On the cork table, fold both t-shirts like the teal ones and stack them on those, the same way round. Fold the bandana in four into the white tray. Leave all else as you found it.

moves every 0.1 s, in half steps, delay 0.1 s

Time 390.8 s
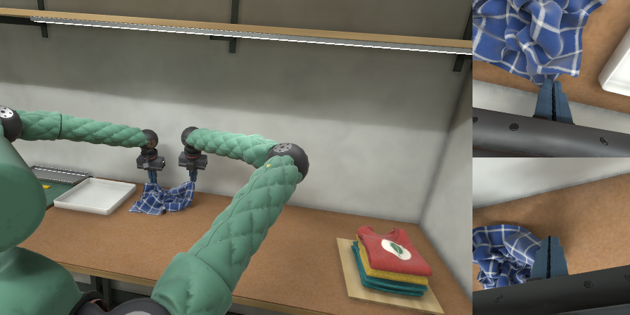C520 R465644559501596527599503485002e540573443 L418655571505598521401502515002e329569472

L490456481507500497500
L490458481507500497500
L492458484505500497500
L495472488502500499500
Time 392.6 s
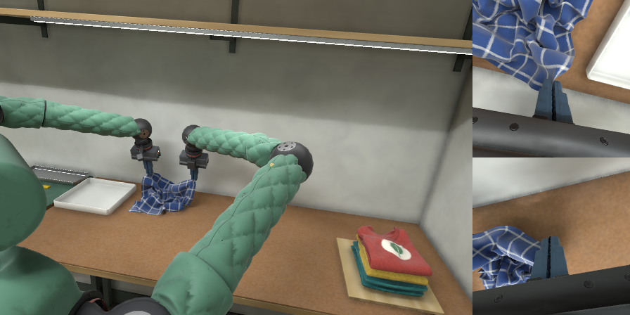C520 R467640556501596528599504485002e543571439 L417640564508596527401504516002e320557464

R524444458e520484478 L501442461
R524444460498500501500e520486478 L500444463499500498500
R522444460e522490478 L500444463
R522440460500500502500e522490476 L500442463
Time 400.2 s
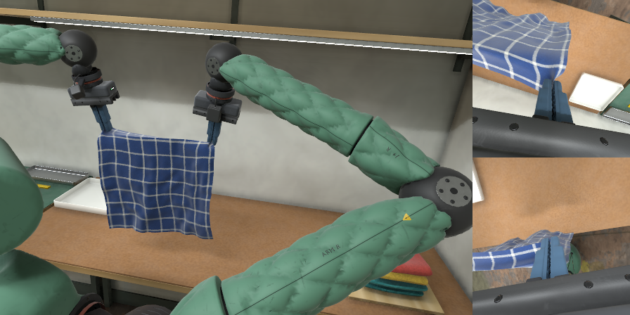C520 R489564449489596526598515486002e589556365 L416564460518596522403515517002e285516411

R497522460496498499500 L486522462498500501500
R495526452494498499500 L484526453495500503500e491504496
R495524450494500499500 L484528453495500503500
R497526452494500499500 L486528456495500503500e489516514
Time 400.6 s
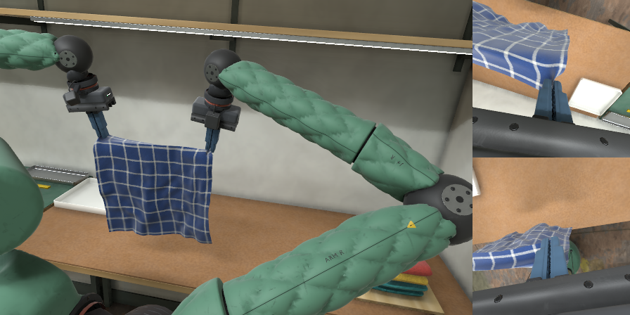C520 R488569443489596524598515486002e591559362 L415568454518596520403515517002e283517410

R497528452494498499500 L484528455495500503500e487530530
R495528454494498499500 L484530455495500503500
R496528456494498499500 L485530458495500503500
R500536467494498499500 L487538468495500503500
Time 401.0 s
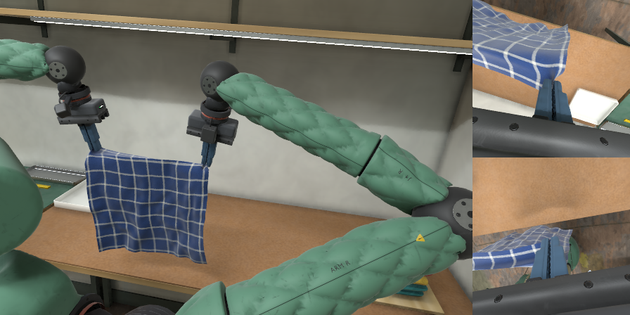C520 R487575433488597521598515486002e594562359 L413574444518597517403515516002e279521412

R501548480494498499500e509520496 L490550483495500503500
R502554490494500499500e506518499 L491556494495500505500
R501554494495500497500e508520502 L491556496495500505500
R502556492494498499500e507524504 L491556494495500503500
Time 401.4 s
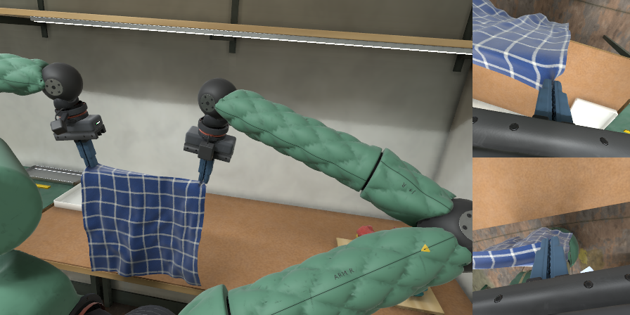C520 R486584428487598518598515485002e596566357 L413584439517598513402515516002e279523414

R500556490494498499500e508524502 L489556493495500503500
R500554490494498499500 L490556491495502503500
R502554490 L492556492e509512525
R502554492497498497500 L491556494497500503500e511508523
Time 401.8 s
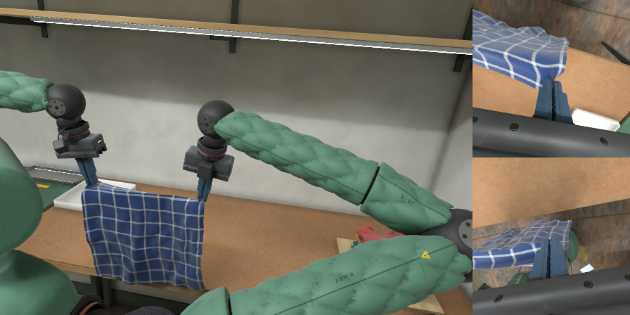C520 R486597427487598514598515485002e598571356 L412596438517598509402515516002e279526418

R502554492494498499500 L491556494495500503500e513510524
R503558497494498499500 L492560500495500503500
R503562503494498499500 L492562506495500505500
R504564507494498499500 L493566511495500505500
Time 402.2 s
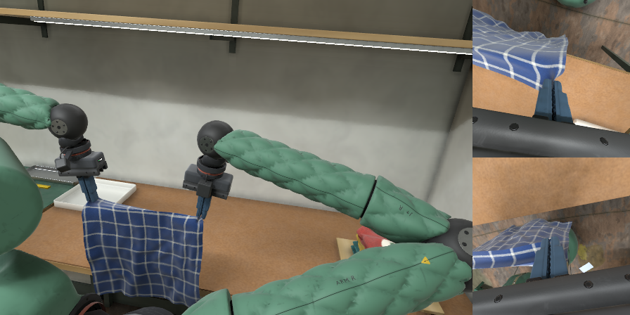C520 R486609426486598511598515485002e599576357 L412608437517598506402515516002e280528422

R504564507492498498500 L494566509495500503500e518522537
R504564507492498498500 L494566509495502503500e518522537
R504562507494498499500 L492564506495502503500e520524538
R504562507494498499500 L494564509495500503500e519526540
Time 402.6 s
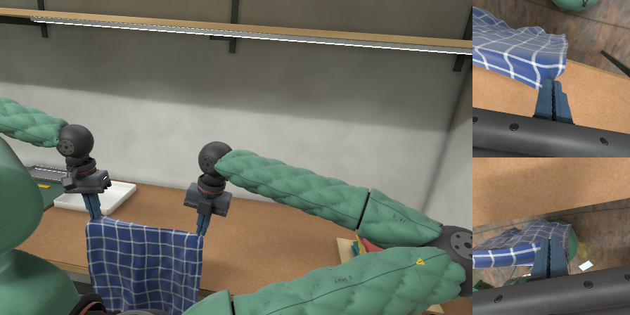C520 R486623428485599506598515485002e600581359 L413622439516599501402515515002e283532429

R504562509 L493562511495500503500e520526538
R506554520497498497500 L495554523495500503500
R509544533497498497500e494502527 L498544536497500503500
R509536541497498497500 L498538543497500503500
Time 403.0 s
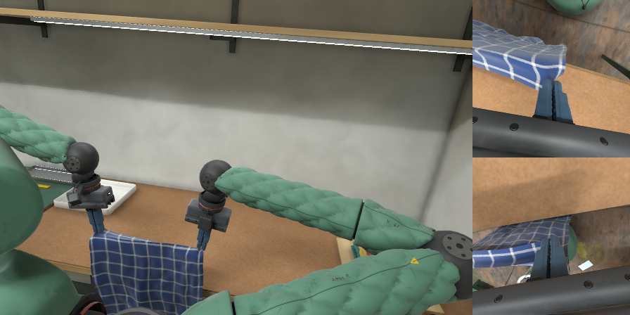C520 R486635431485599503598515485002e600585362 L413635442515599497402515515002e286537436

R511534542497500497500 L498538543
R509536539 L498538543499502504500
R511536542498498500500 L501538541e523524534
R511536542498498500500 L498536543499500504500e521522532
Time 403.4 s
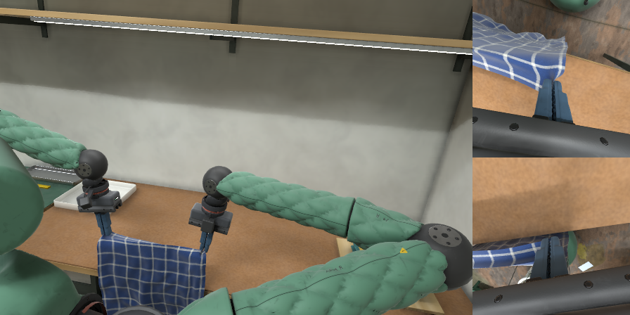C520 R488643439485599500598515484002e599585368 L414643451515599495402515515002e289543443

R511536542497498497500 L498536543497500503500e519526531
R509536541497498497500 L498538545e519530531
R508534543 L498538545e522530530
R511526548499498498500 L499528549500500502500e520526527
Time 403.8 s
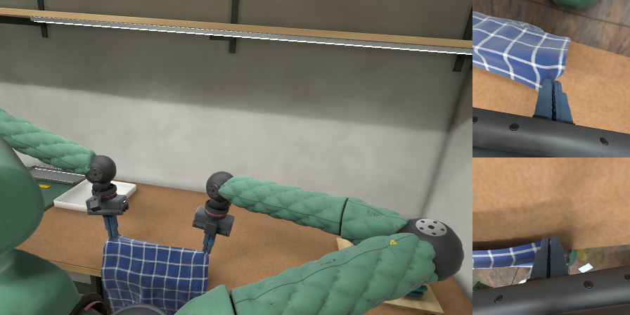C520 R489651448484599497598515484002e597585374 L416651459514599493402515515002e292548448

R513516550499498498500 L500516551497500503500
R512510552499498498500 L502510554
R512510552499498498500e483490539 L501510556
R512508554499498498500 L499510555500502502500
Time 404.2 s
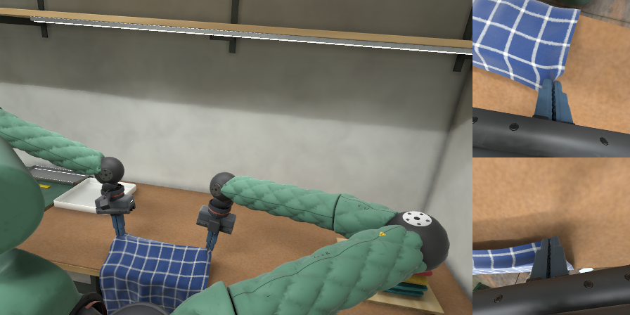C520 R491656459484599496598515484002e595585380 L417655470514599491402515514002e295552452

R512508554499498498500 L499510557e521524523
R512508554497498497500 L501510556499500504500e525520524
R512510554 L501510556499500504500e527522525
R512510554499500498500 L501510556e525524524
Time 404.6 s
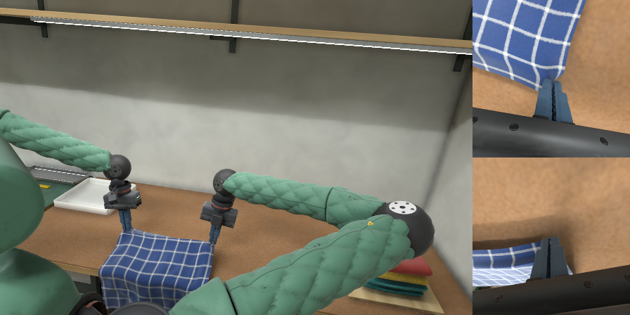C520 R492658470484599494598515484002e592584388 L419658481514599490402515514002e298556456

R512508552498500500500 L499510555498500501500e525528524
R512508554 L499510555e527524523
R512510554499498498500 L499510555
R512506552 L499508555499502504500
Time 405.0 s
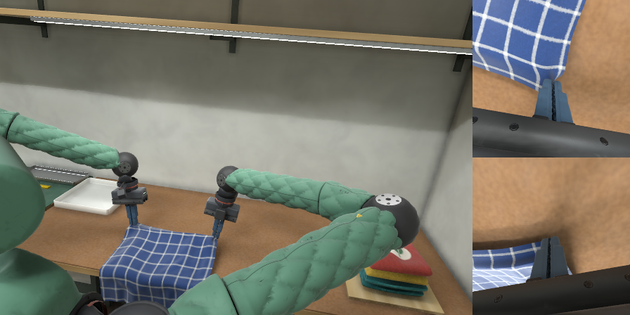C520 R494660482483598493597515483002e588584395 L421660493514598488402515514002e302560460

R512502552499498498500 L499504555
R512502554 L501502558
R512502554e471500545 L499502555e532522522
R512502552e471498545 L499502555500500502500e534520520
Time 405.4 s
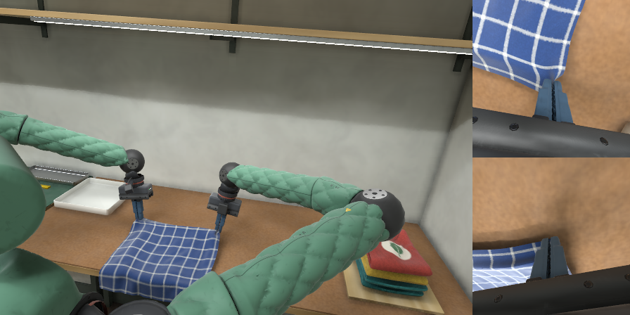C520 R496662493483598491597515484002e584584402 L423661504513598486402515514002e306564463

R512500552499498498500e471502545 L499502555
R512502552e471506545 L499504555
R512502554e468508548 L501504558
R512502552499498498500e469508544 L499502555500500502500
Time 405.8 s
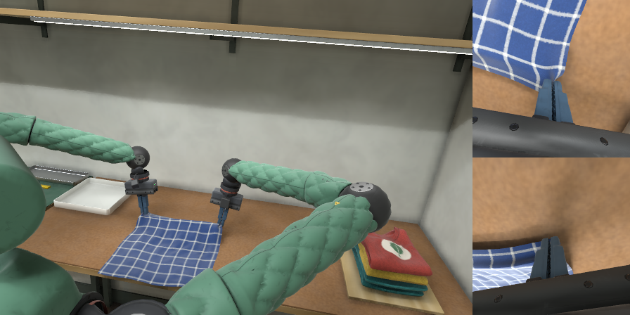C520 R498662505483598490598515484002e580583409 L424662516513598486402515514002e311567466

R512500552e469510544 L500500553
R512502552e467510546 L500502553499500504500
R512502552499500498500 L499502555
R514502553 L499504557
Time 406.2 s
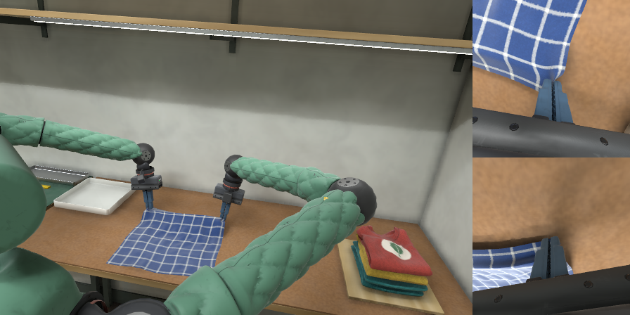C520 R499663516483598489598515484002e575584416 L426662527513598484402515514002e316571469

R513500550 L499504555
R512502544500498498500 L497502547
R510502535 L496502536e536522515
R509502531 L497504532e538522515
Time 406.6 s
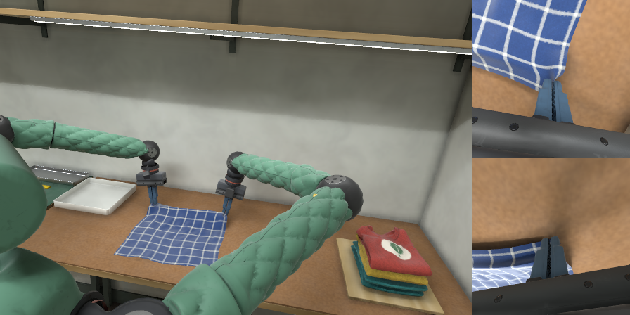C520 R501664527483598489597515483002e570586422 L428663538513598484402515514002e322575472

R510502529 L497502532e538524515
R510504529 L494504534
R508504529e469512534 L495504532
R508502518 L493502521
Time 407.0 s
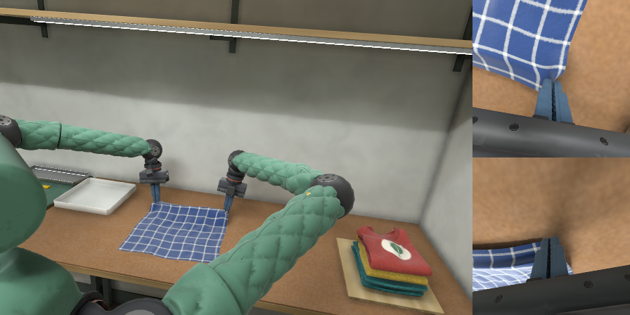C520 R502664533483598489597515483002e566587426 L429664544513598484402515514002e327577474

L492500508
hold
hold
hold
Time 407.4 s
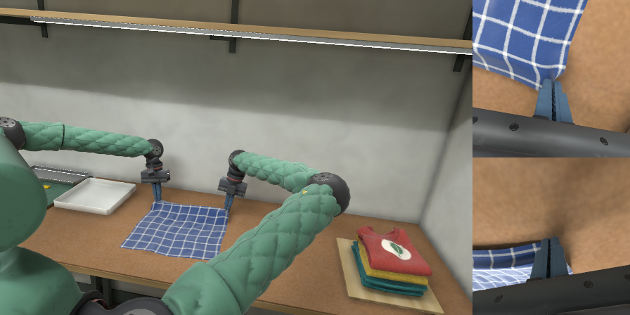C520 R502665536483598489597515483002e565587428 L429664547513598484402515514002e328578474

hold
R503506507498498489500 L494508509500502510500
R501510513498498483500 L497512514502502517500
R504508511 L497510512
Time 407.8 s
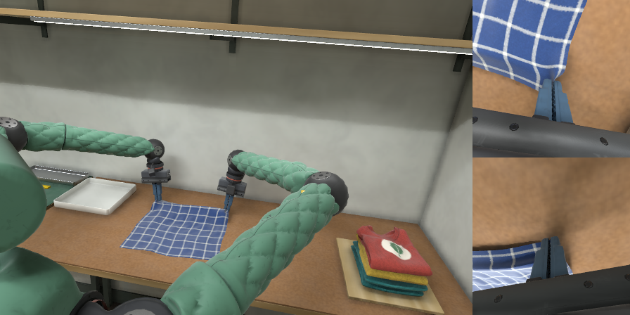C520 R502666537486598488598512484002e564587429 L430665548509598484402512514002e330578475

R503502503499498494500
R502498499
hold
hold
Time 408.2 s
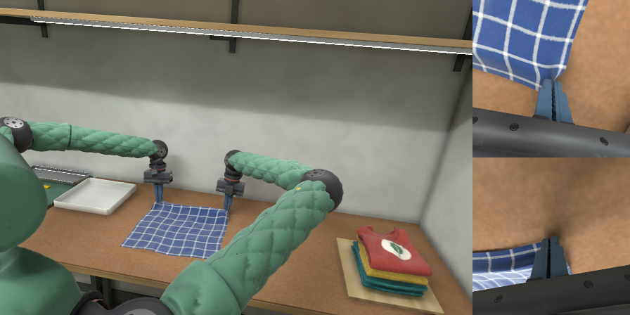C520 R502667538490599488598508484002e561586431 L430666549506599485401508515002e333578475

R502498499500500498528 L494502501500500502528
hold
hold
R500498500
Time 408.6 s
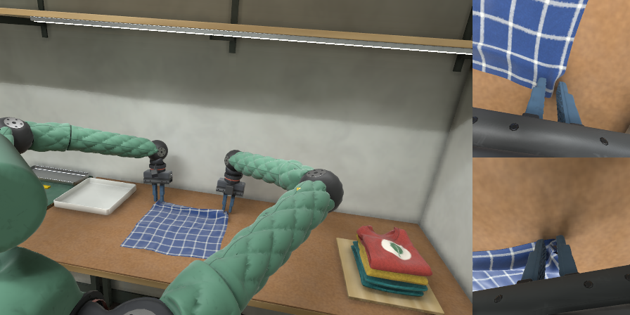C520 R503667538490599488598508484027e561586431 L429666549506599485401508514027e334578475

hold
hold
L498496500
R500494500 L498496501
R504490507 L494490509502500500500
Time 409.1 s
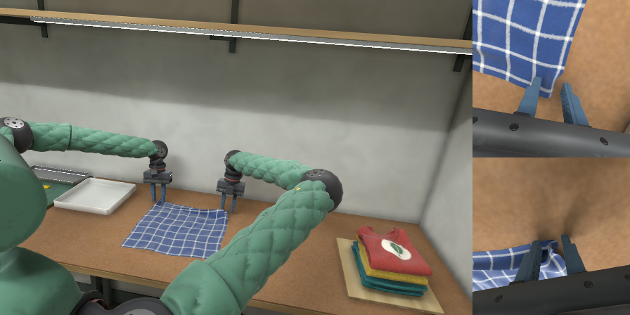C520 R503667538491599488598507484030e561586431 L429666549505599485401507515030e334578475

R510482517502500499500 L492484519504500501500
R510470517507500497500 L491468520508500500500e521502505
R509450512511500496500e488484505 L493452513510500500500e513486497
R504434491512500493500e498468491 L492434492516500504500e503464488
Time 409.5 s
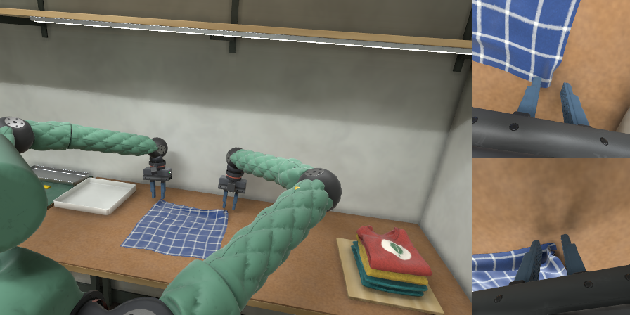C520 R505664541492599490599507484030e560585431 L428664553505599488401506515030e334577475

R497420462515500487500 L490420465519500507500e490442479
R492434455513500487500 L492432457517500508500
R494464474 L494464474
hold
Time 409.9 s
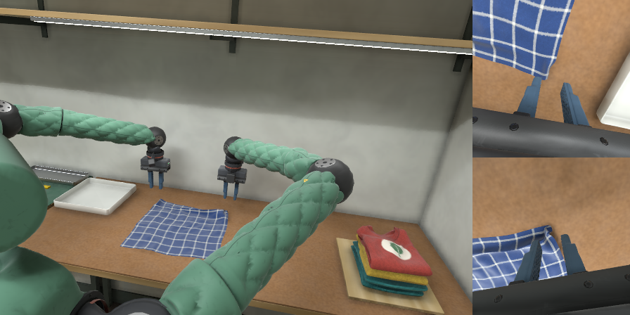C520 R505650536499600500599501485030e564575424 L427649548501600500401501515030e330563470

R499504506
hold
hold
L497490493
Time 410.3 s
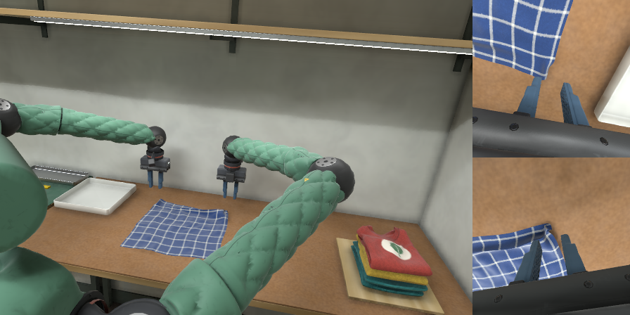C520 R505650536499600500599500485030e564575424 L427650548500600500401500515030e330563469

R497490493 L497490493
R497492495 L497492495
hold
hold
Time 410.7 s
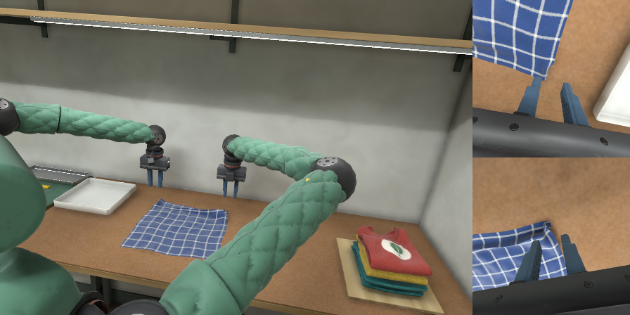C520 R505649535499600500599501485030e564574423 L427648547500600500401500515030e330562469

R499496498
hold
R497494493500498498510 L497494493500504500510
R497486477500486498500 L491486477500516500500
